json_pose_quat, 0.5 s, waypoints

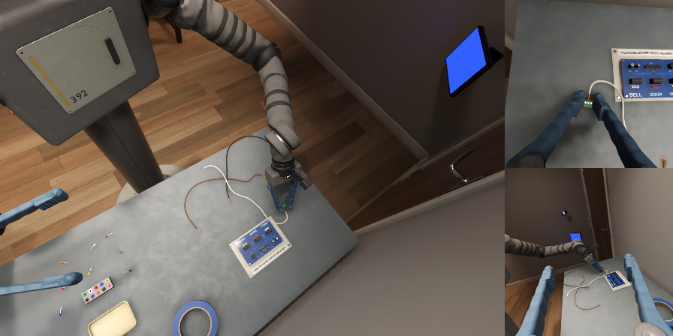R 337 -235 339, 46 89 -7, 89 -46 -3, 124. L 585 171 19, 45 -22 -87, -44 -90 0, 14. Camera 574 -141 769, -18 42 -89, 78 62 13
{"right": {"position": [0.337, -0.235, 0.339], "rotation": [0.364, -0.631, -0.369, -0.577], "gripper": 0.124}, "left": {"position": [0.585, 0.171, 0.019], "rotation": [0.059, 0.942, -0.217, 0.250], "gripper": 0.014}}

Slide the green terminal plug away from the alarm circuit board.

{"left": {"position": [0.587, 0.176, 0.028], "rotation": [0.090, 0.906, -0.338, 0.240], "gripper": 0.000}}
